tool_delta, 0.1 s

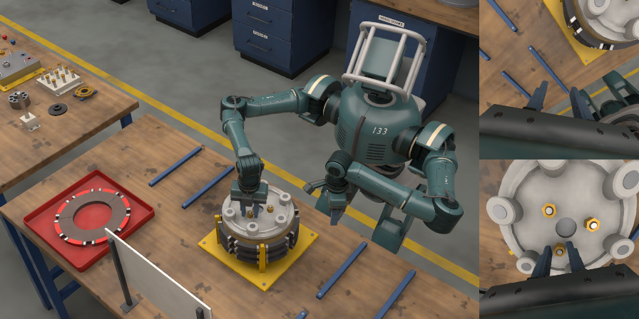R -8 1310 1171, 0 100 0, 98 0 -18, 29. L 243 1249 1102, 0 100 -1, 3 1 100, 44. Base. Camera 1490, -2 68 74, 100 3 0

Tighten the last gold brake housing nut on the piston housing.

R500500500500500443500 L500500500
